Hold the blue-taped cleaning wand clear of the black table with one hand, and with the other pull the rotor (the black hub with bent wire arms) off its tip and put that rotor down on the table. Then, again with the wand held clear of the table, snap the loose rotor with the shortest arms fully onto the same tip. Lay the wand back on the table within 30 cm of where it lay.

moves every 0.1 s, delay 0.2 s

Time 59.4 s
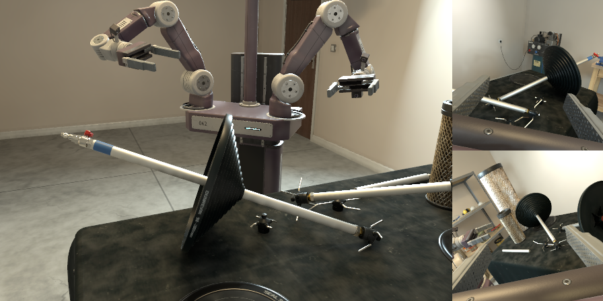C518 R451521529587513452451525417110e438485594 L590544521452509413414513549110e587485579

hold
R501503495501501499500
R503508487504503497496
R507516473508507493500 L499499500
R512525459512511489495
R514531449515513487500
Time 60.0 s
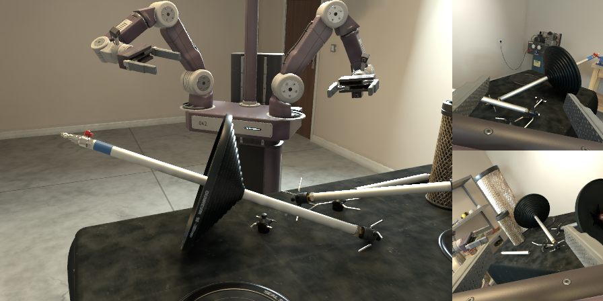C518 R453526521584511447447535422101e438486592 L590544522452509413414513549110e587485579

R515534444516514486496
R515536443517515486500
R515537443517516486496
R515537443517516486500
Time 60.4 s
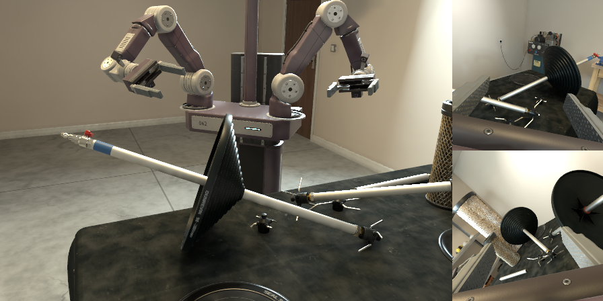C518 R459538500577508436445559441097e438491580 L590544521452509413414513549110e587485579

R515537444517516486496
R514537444517516486500
R514537444517516486496
R515537444517516486500
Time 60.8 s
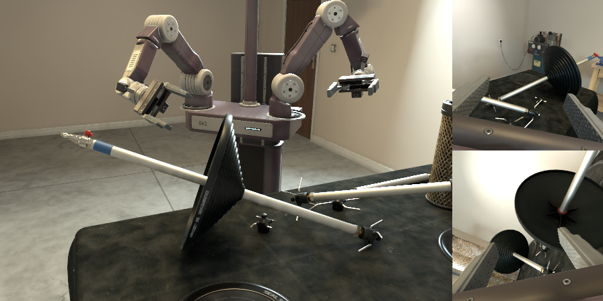C518 R466554476564511424450581470089e442500566 L590544521452509413414513549110e587485579

R516536444516516487495
R516531448513513489500
R517524453509510492496
R514515464505506496500
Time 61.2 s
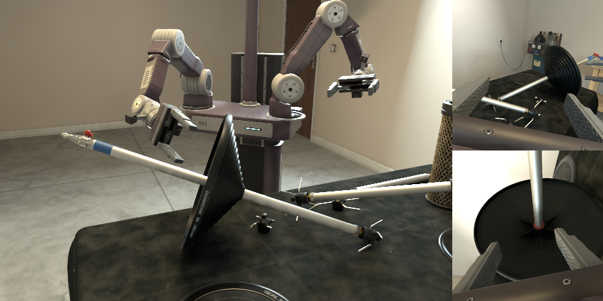C518 R474569452551518416464593498080e450512554 L590544521452509413414513549110e587485579

R510507476
R505502488500502500500
hold
hold
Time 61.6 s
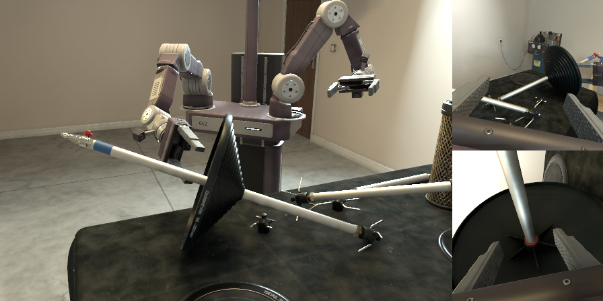C518 R479574441548520414467594504076e454520548 L590544521452509413414513549110e587485579

hold
R499499500
hold
R500500499
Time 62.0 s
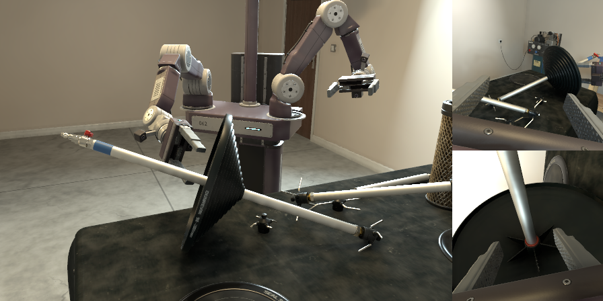C518 R479574441547520414467594504076e455520548 L590544521452509413414513549110e587485579

R503501493
R506503486500500500491
R510505478500501500500
R513506474500501500481
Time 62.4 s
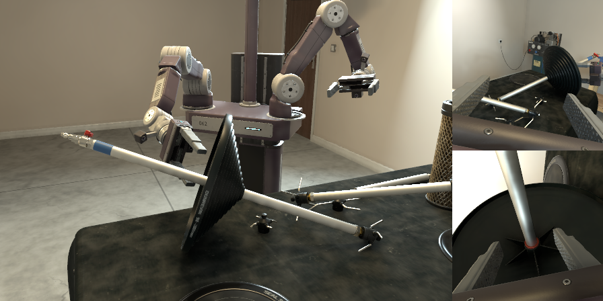C518 R480575437547520414467594504076e456524547 L590544521452509413414513549110e587485579

R513505475
R511504479500500500491
R507502485
R504501491499501499500
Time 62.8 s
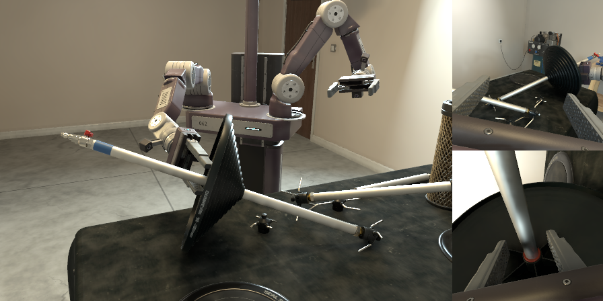C518 R486578427547521414467594505048e459537543 L590544521452509413414513549110e587485579

hold
hold
hold
R499499501500500500460
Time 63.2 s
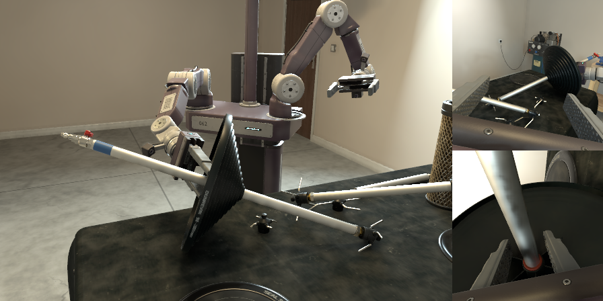C518 R487578424546520414468595505048e460541542 L590544521452509413414513549110e587485579

R499499501500500500460
R499499501500500500460
R499499501500500500464
hold
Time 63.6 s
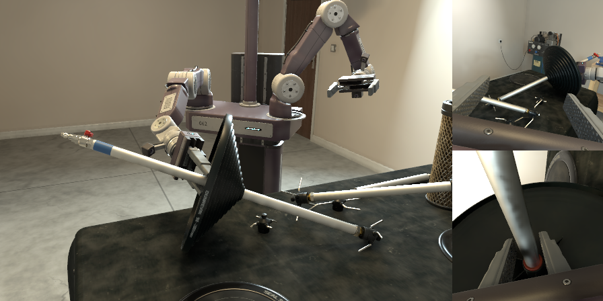C518 R487578424546520414468595505022e460541542 L590544521452509413414513549110e587485579

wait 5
R499497501
R499496502
hold
hold
hold
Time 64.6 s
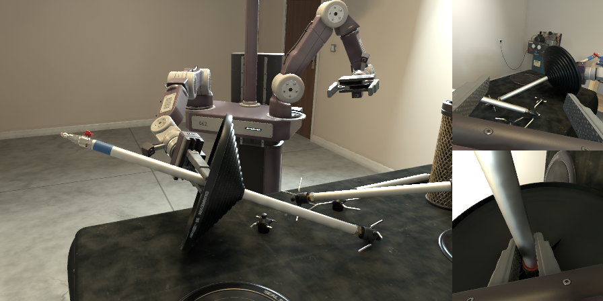C518 R487578424546521414468595505022e460541543 L590544521452509413414513549110e587485579

R498493503
R496489504 L500499502500500500495
R494482505499500498500
R491476506499500496500 L498499502500500500491
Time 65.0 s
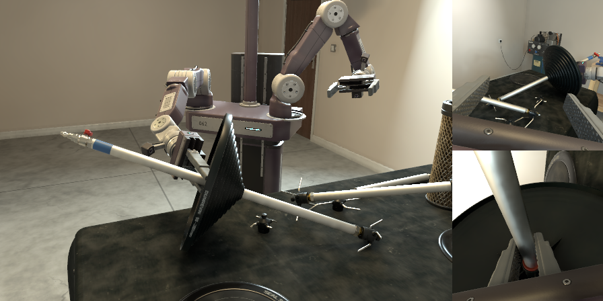C518 R486577424546521414467594505022e460539543 L590544521452509413414513549110e587485579

R485468510499500494500 L493499499500502503500
R478467514499501493500 L486498494501505506495
R468472517498502492500 L474497486502510509500
R461480520499502493500 L464496479504514512495
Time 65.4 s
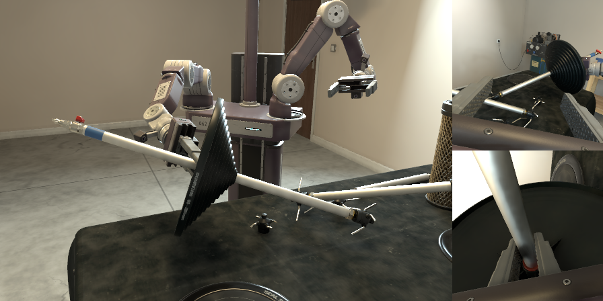C518 R480567428547519414472596505022e456529545 L587544519449508415415509552096e587486578

R456487523499502493500 L458497475505517512500
R453490524498503493500 L456497475506520510496
R452492525498503492500 L456497476506522507500
R453492525499503492500 L457497476505522504495
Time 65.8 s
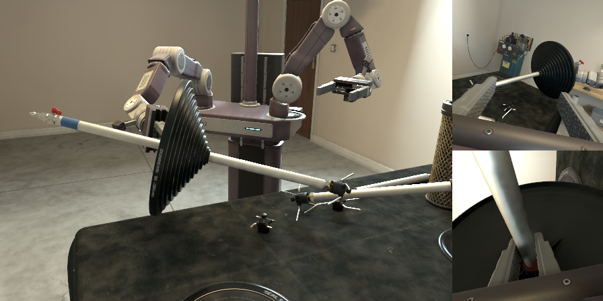C518 R462562437547514413480598505022e446521550 L571543508428504430430492571087e588487566

R453493526499503493500 L457497476504521502500
R453493526499504493500 L457498476503521501496
R452493526499503492500 L458498476503520500500
R452493525498503492500 L458497476502519500495
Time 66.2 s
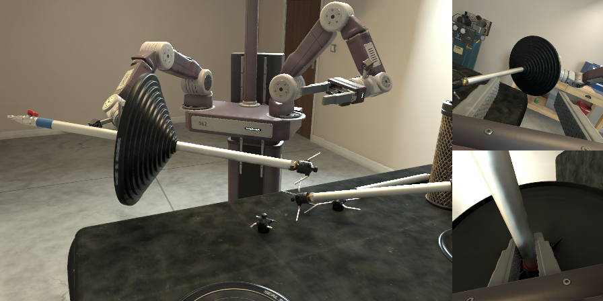C518 R443560448545509411488599505022e436518556 L552543497409504458458484589078e584489551

R452493525498503493500 L458497475501517499500
R452493526499504493500 L459497475501516499496
R453493526499504492500 L460497475500514499500
R453494526498504492500 L460498474498513499495
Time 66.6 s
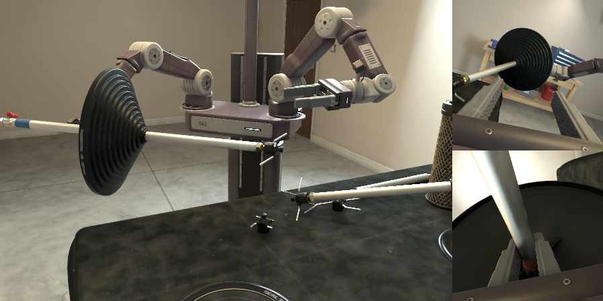C518 R423558458543505410497600504022e426519562 L535542486401506485484481597069e577494537

R453494525498503492500 L461498473497512499500
R454494525499503493500 L461498473497511498495
R459494522499504493500 L460497473495509498500
R465494520498504494500 L461497473493509499496
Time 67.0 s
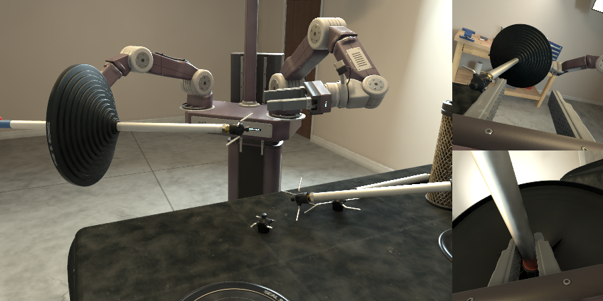C518 R403557468541501409505600503022e416524568 L517542474401509505503484599059e569503524

R472495516498503494500 L466497474491507500500
R479495513 L472498478490506500495
R486496509499501497500 L480498484492503500500
R492496506499501497500 L488499491494501500500
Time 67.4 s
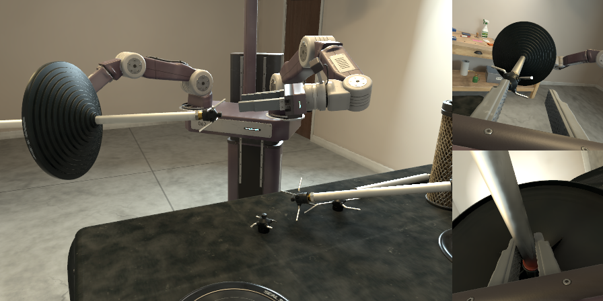C518 R390556475538498408511599502022e410528572 L502541463402512517516495599050e561517513

L496498496
R501496502499501497500
hold
hold
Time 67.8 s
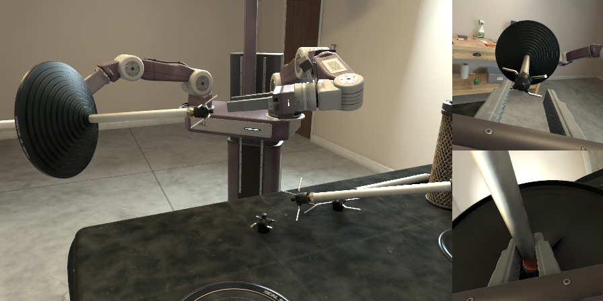C518 R388556476537497407512599502022e409530573 L499541460402514517518500598050e559521511

hold
R501496502499500497500
L501499503
L502498504
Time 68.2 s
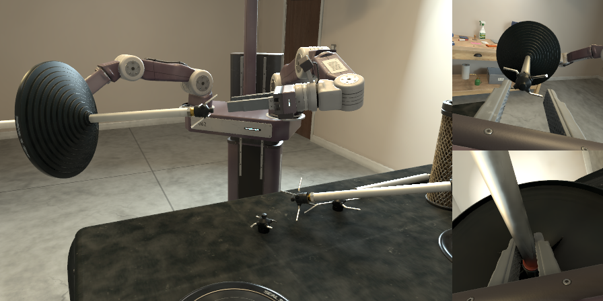C518 R388556476537496407513599502022e409530573 L499541460402513517517500599050e559520511

hold
hold
hold
L494501502499501501497
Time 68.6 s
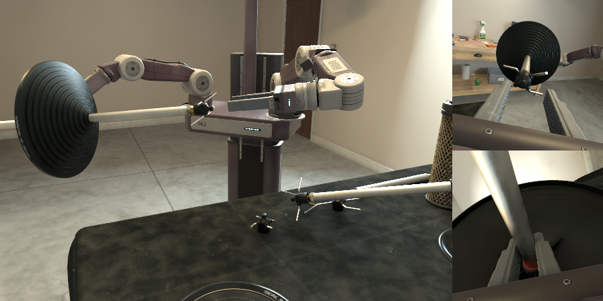C518 R388556476537496407514599501022e409530573 L499541460402513517517500599050e559520512

L486503501499502501500
L478505501499502501500
L474505502498501501500
L475504504498501501500
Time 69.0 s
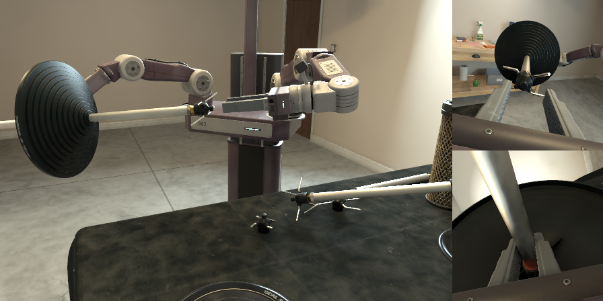C518 R388556476537496407514599501022e409530573 L493542460403513519519501598047e556522510

L478503505
L481502505
L483501506
L488500505
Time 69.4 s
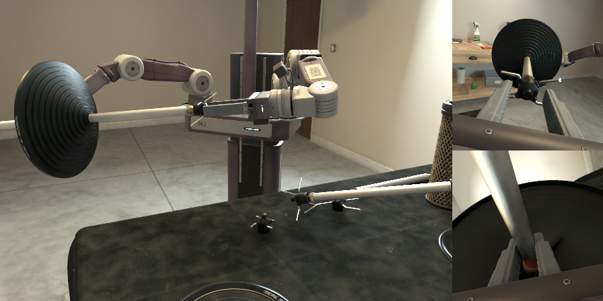C518 R387556476537496407514599501022e409530573 L483544461403512520521503598047e551522510

L493500504
L497499503
L500499502
hold
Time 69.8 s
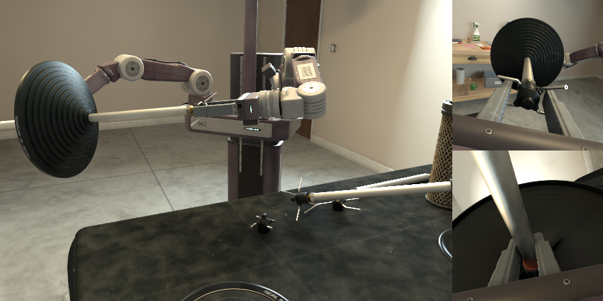C518 R387556476537496407514599501022e409530573 L478545462403512520520503598047e549521511

L502499502500500500460
L502498502500500500460
L502499502500500501460
L502499502500500501468
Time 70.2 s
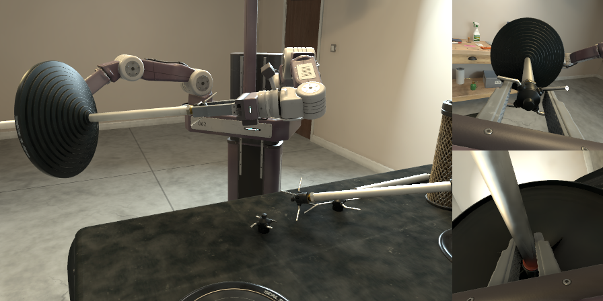C518 R388556476537496407514599501022e409530573 L478545462403512520520503598032e549521511

hold
L505498501
L508498501
L512497500
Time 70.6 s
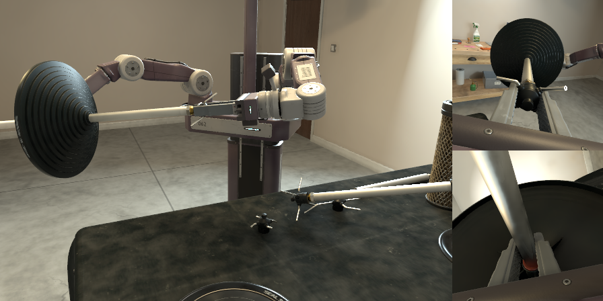C518 R388556476537496407514599501022e409530573 L479545462403512520520503598028e549521511

L515497499
L518497499
L515498500500500500500
L508498501
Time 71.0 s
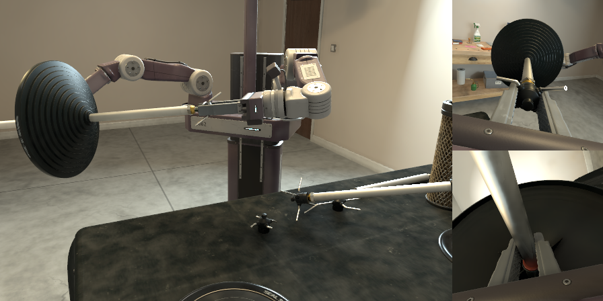C518 R388556476537496407514599501022e409530573 L483544461403512520520503598028e551522510

hold
hold
hold
L510498501
L520498499501500499500
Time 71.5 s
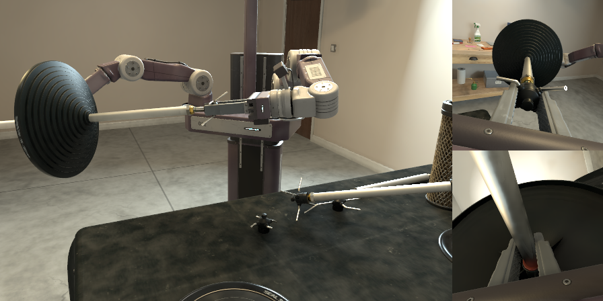C518 R388556476537496407514599501022e409530573 L485544461403512520520503598028e552522510

L531505498502498493500
L536515499501497486500
L529524504498497479500
L518532509495499473500
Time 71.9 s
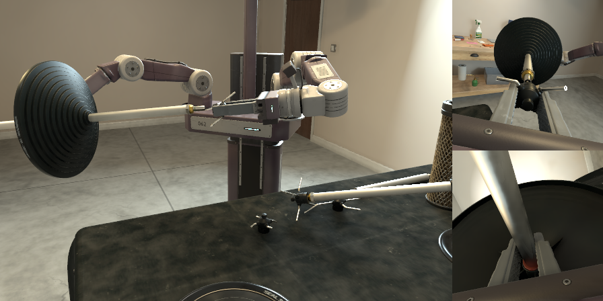C518 R388556476537496407514599501022e409530573 L494546459403518518518499598028e557522511

L512534511491502471500
L511534510489504471500
L512533509488506472500
L513531509488509473500
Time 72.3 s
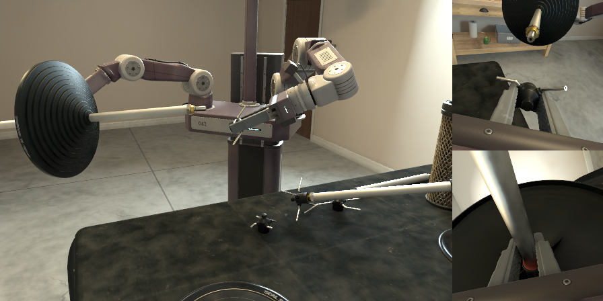C518 R388556476537496407514599501022e409530573 L501559462417553514518502598028e555511516

L514529509487511475500
L514528508488513476500
L513528508488515477500
L513527508489517477500
